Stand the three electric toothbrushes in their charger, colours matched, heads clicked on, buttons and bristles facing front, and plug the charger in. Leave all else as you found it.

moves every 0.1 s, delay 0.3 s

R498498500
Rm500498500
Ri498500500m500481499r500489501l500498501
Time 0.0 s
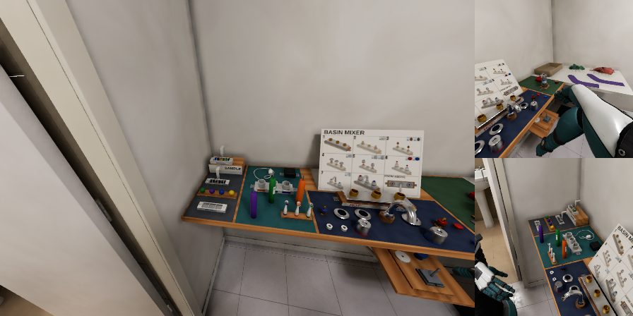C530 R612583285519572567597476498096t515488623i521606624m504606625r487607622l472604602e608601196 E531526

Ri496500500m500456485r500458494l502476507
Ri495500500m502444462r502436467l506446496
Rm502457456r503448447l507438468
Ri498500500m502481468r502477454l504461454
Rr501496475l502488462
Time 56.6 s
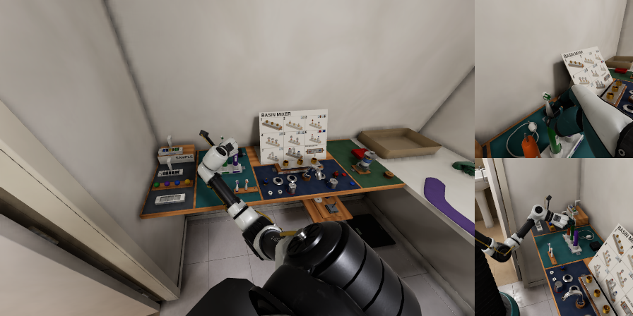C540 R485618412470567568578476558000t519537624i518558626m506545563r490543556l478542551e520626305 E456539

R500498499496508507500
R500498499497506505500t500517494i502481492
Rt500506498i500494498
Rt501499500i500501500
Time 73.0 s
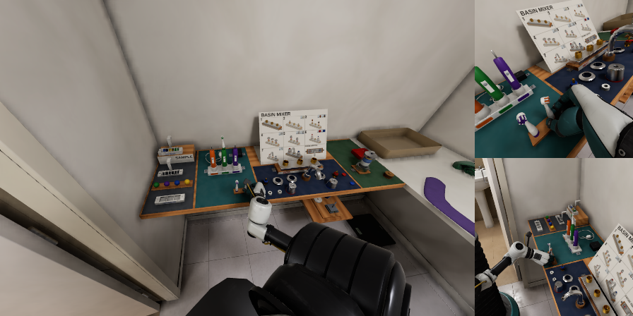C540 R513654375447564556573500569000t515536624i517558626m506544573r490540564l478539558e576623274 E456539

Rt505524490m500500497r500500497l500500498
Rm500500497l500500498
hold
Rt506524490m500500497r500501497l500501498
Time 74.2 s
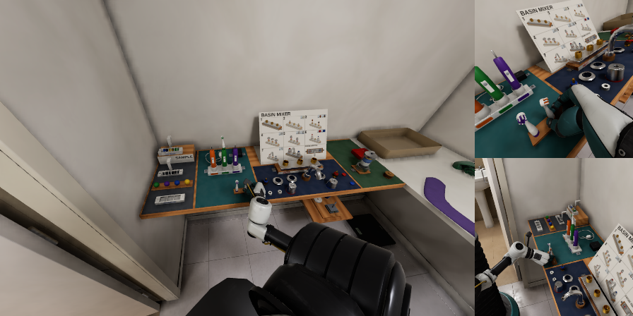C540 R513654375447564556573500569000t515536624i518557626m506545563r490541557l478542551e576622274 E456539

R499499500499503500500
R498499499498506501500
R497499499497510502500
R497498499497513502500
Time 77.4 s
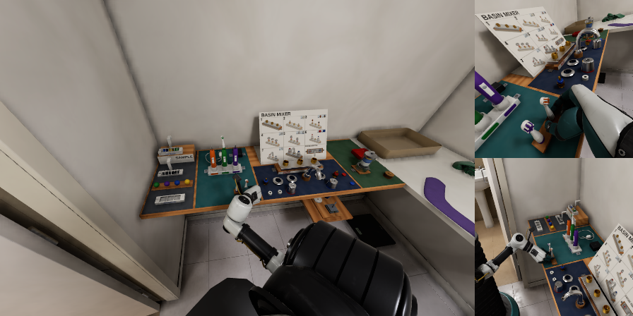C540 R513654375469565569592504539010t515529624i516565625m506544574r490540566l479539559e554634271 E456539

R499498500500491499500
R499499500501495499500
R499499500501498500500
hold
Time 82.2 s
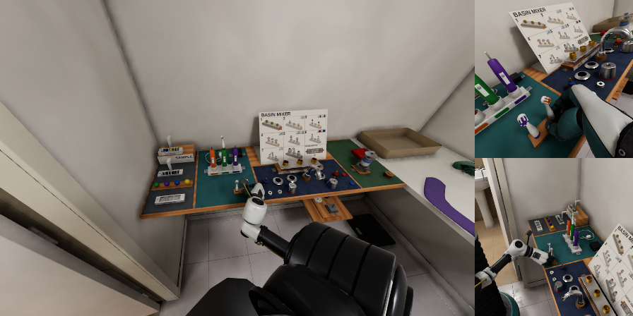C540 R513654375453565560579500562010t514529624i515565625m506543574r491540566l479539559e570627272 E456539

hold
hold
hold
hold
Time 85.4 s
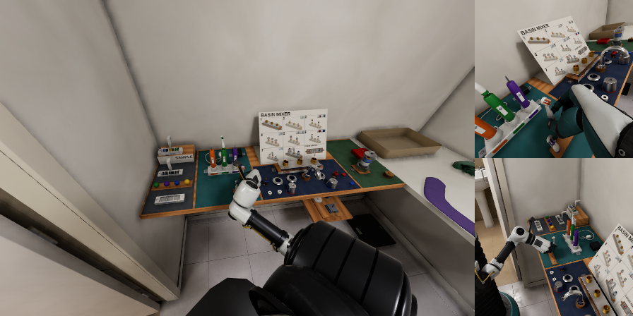C540 R506635382458565564584500555001t515535624i516557625m507544567r490540559l479541554e557630283 E456539

R460467524500510499500
R460466523500510500500i503483493m500501499r500502499
R462473525500509500500
R465484526500507500500
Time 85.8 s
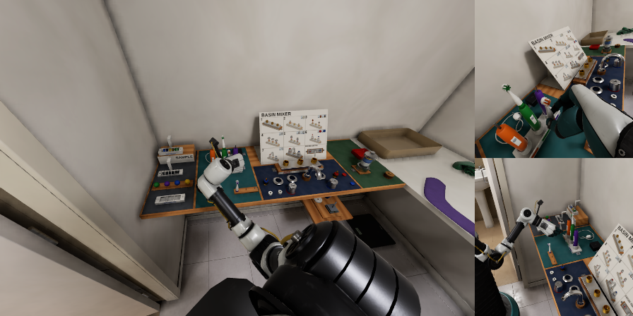C540 R490622394470566569592499540001t515535624i516557625m507544564r490541557l478541552e521632294 E456539

R474492523500505500500
R483497516500503500500
R493498507
hold
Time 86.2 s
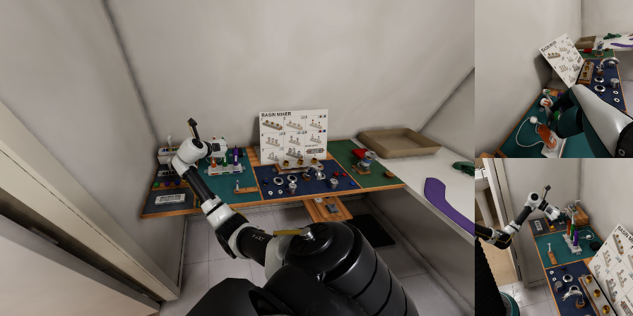C540 R474612405480566572596499528001t515535624i518557625m507545563r490542556l478542551e497619305 E456539

R500498498
hold
Rt503517494r499501500
R501498499499500502500
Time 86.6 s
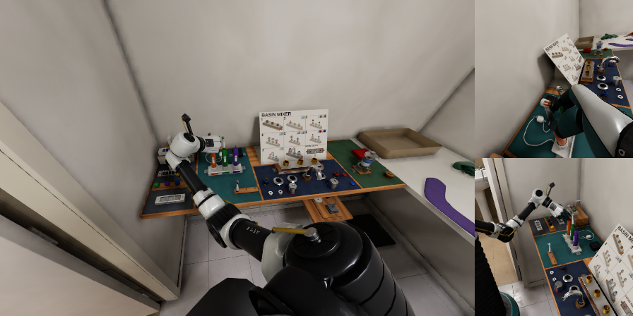C540 R470611410482567572597499525001t515535624i518557625m507545563r490542556l478542551e493614308 E456539

R501499499497500504500
R502499498497500504500t504518494
R502499498497500504500
R501501498
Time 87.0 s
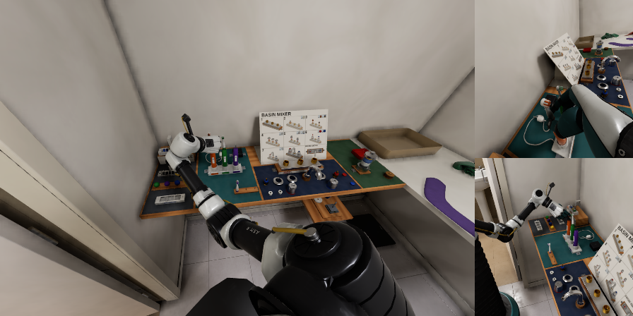C540 R470612410482567572597500525001t515535624i518557625m507545563r490543556l478542551e493614308 E456539

R500503498
R500506498500499500500
R500506498500498498500
R500505499501496496500
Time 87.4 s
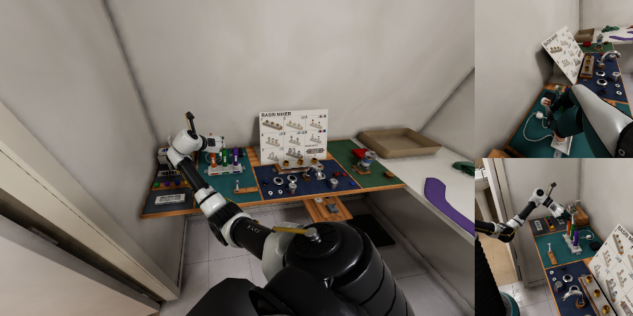C540 R470612410478569569597506525001t516535624i518557625m507545563r490543556l478542551e494614309 E456539

R500506499502494494500
R500506498503492492500
R500507498503491491500
R500508499502493493500
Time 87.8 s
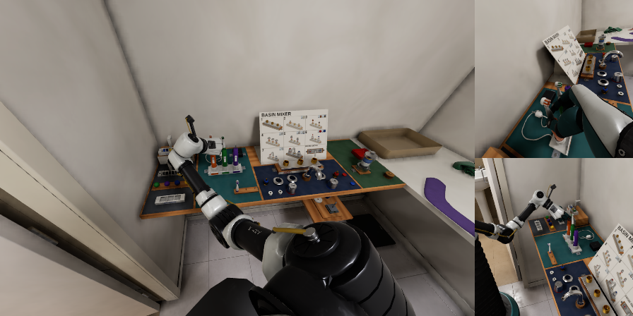C540 R470616410478569569596503528001t516535624i518557625m507545563r490543556l478542551e495616308 E456539

R500508499501495495500
R499508499
Rt497517493i501482492
hold
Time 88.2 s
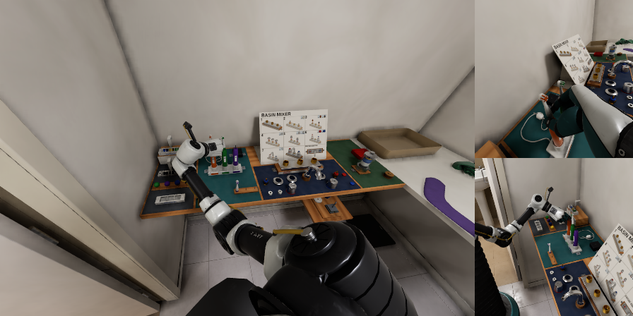C540 R470617410477568570592491538001t520535624i518557625m507545563r490543556l478542551e498619306 E456539

hold
Rt497519493i504481492
Rt497520492i504479491
R500504499t497521492
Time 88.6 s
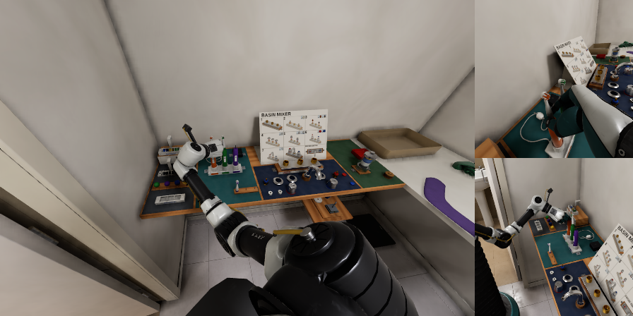C540 R470618410477568569591489540000t520535624i516557625m507545563r490543556l478542551e499620305 E456539

R500505499i499478490
hold
hold
R500502499499502501500
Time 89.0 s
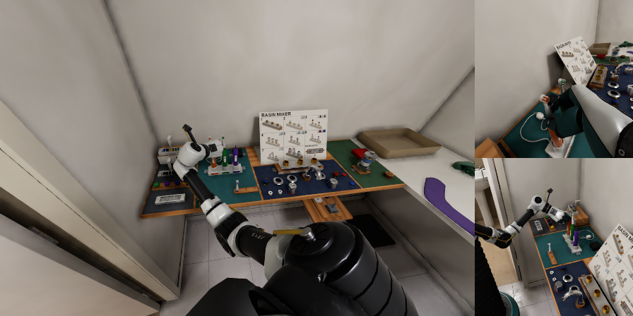C540 R470618410477568570591489540000t518536624i517557625m507545563r490543556l478542551e499620305 E456539

R500499499498504504500
R499498499497507507500
R499498499496508508500
R499498498497508507500
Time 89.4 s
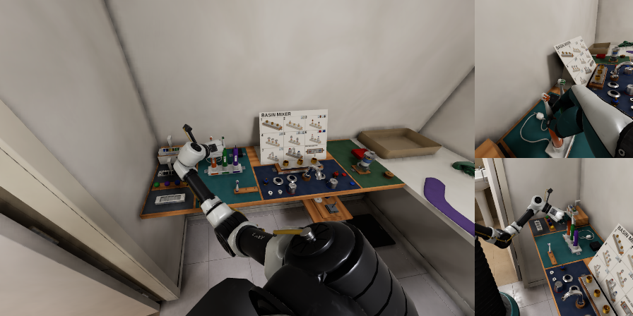C540 R470618410477568570591490540000t518535624i516557625m507545563r490543556l478542551e499620305 E456539

R499498498498506506500t500516494i503483493
R500499498t501506498i501494498
Rt501499500i500501500
Rt501497500i500503500
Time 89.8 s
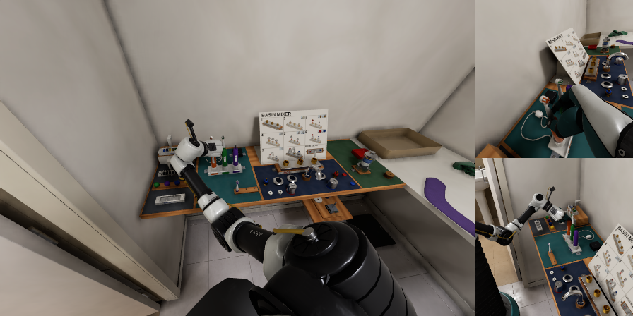C540 R470618410478569569595501530001t516535624i516557625m507545563r490543556l478542551e496617307 E456539

Rt500496500i499504500
hold
Rt500499500
Ri500502500m500501503r500500503l500499503
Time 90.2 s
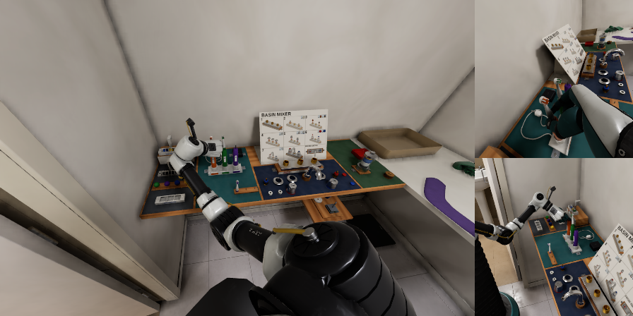C540 R470618410477569569596504527004t516533624i516559625m507545563r490543556l478542551e495616307 E456539

R500496498t500498500i500503500m500500505r500500504
R502492493t499498500i500503500m500497506r500499504l501497504
R504487487t499496501i500504500m500498506r501496505l501498503
R510486479500499500500m499501504r500497504l501499503
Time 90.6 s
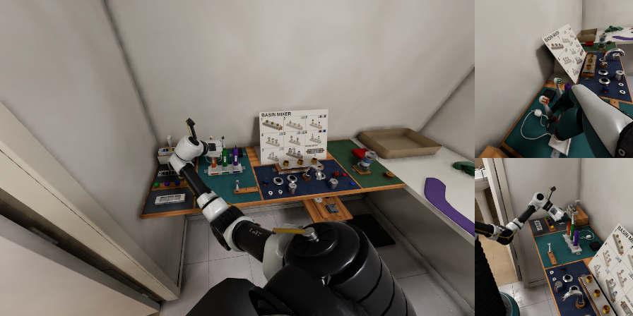C540 R470618410477569569596504528008t516531624i515562625m507545563r490543557l478541552e496616307 E456539

R517489472500498500500m499501504r500499504
R525504470501496500500m500500502r500501503l500500502
R531521471502493499500m500499503r500500502l500500502
R534528471502492499500
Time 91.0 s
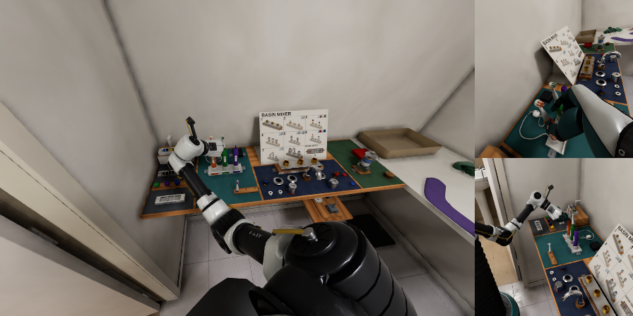C540 R472614405477569569596504528012t515527624i515566625m507543571r490540563l479539556e497619305 E456539

R535527470502492500500r500500501
R534524468502492500500
R534523465502491499500
R532520463502491499500
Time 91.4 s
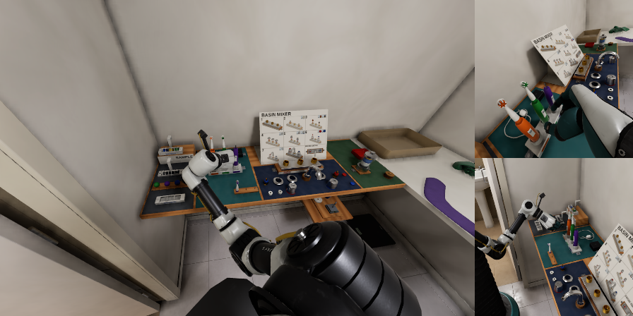C540 R485621392471568568593503537014t515527625i516567625m506543574r490540566l478539559e513631294 E456539

R529519462502492500500
R524523467501491500500
R519528475501490500500
R512525484501492500500
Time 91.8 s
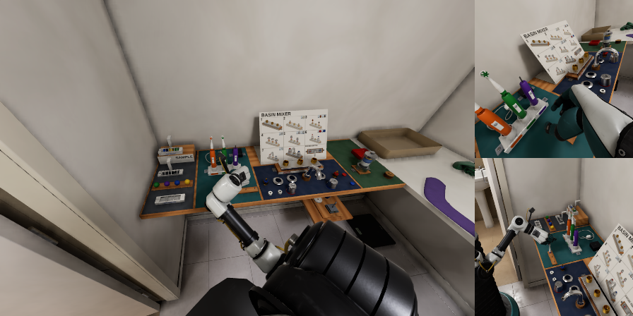C540 R499632378463566566587501549014t515527625i516567625m506543574r490540566l479539559e540636278 E456539

R506519491500495500500
R502509497500497500500
R500502499
hold
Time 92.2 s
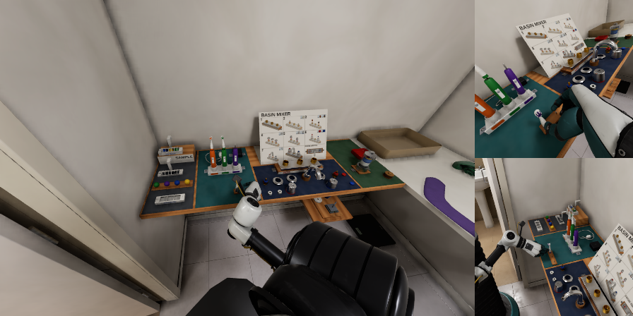C540 R507643366454564561580500560014t515527625i516567625m506543574r490540566l479539559e562631265 E456539

hold
R494504505500501499500
R490509510t500502500
R487514513t500507499i500495499m500500499r500500499
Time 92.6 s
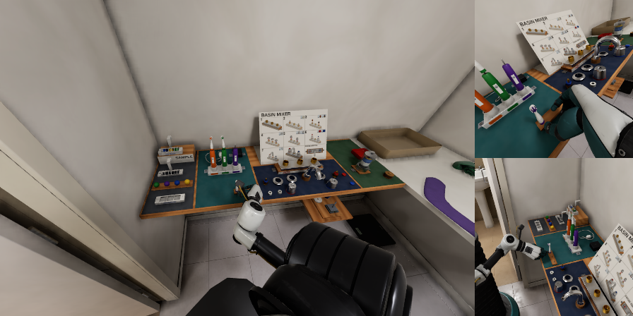C540 R508645365452564560578500562014t515527625i516567625m506543574r490540566l479539559e565630264 E456539

R486515514t500502500i500497500m500501500r499500500
R488512513t500507498i500494499m500500499r500500499
R492508509t500498500i499500500m500500501r500500501
R496504504
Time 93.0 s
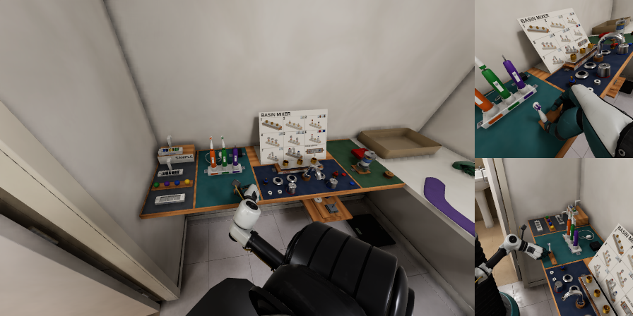C540 R505649369453564560579500562011t515529625i516567625m506543574r490540566l479539559e559633265 E456539

hold
hold
Rt500504500i501497500
hold
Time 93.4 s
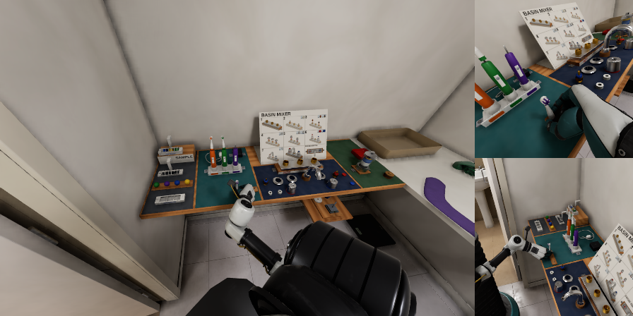C540 R501654373453564560579500562008t515531624i515564625m506543574r490540566l479539559e554634267 E456539

Ri500497500
Rt500504500i500497500r500500499
Rt500504500i500497500
Ri500496500
Rt500502499i500498499
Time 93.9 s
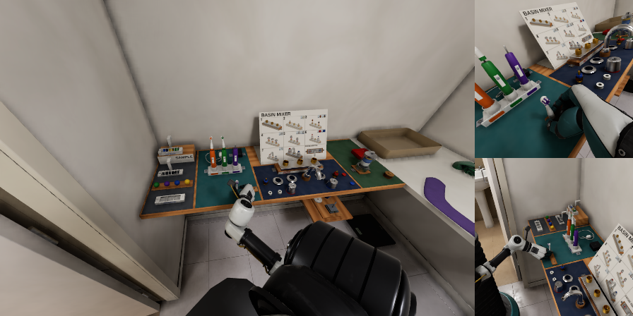C540 R501654373453564560579500562004t515533624i516562625m506543574r490540567l479539559e554634267 E456539

Rt500509497i501491497m500500498r500500498l500500499
Rt502516494i503485494m500500497r500500497l501500497
Rt502518493i503483493
Rm500500497r500500497
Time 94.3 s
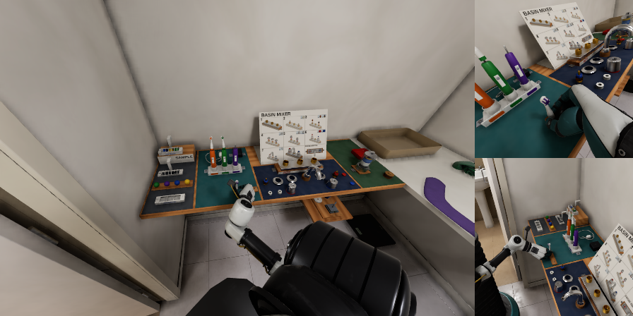C540 R501654373453564560579500562002t515535625i516560625m506543574r490540566l479539559e554634267 E456539

Rm500500497r500500497l501501498
Rm500500497l501501498
Rm500500497r500500497l500500498
Rm500500497l500500498
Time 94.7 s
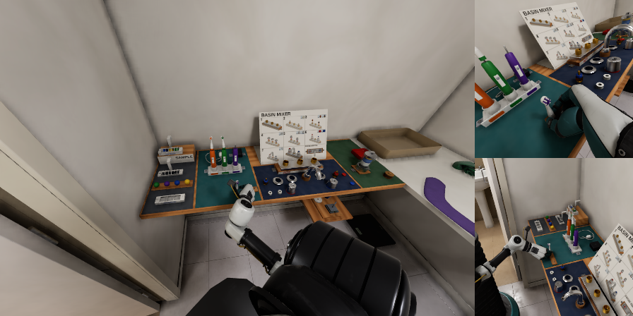C540 R501654373453564560579500562000t515537624i516559625m506543571r490540563l479539556e554634267 E456539

Rm500500497r500501497l500500498
hold
R499497500m500500497l500501498
R499492499m500500497r499501498
R499484500
R499476501
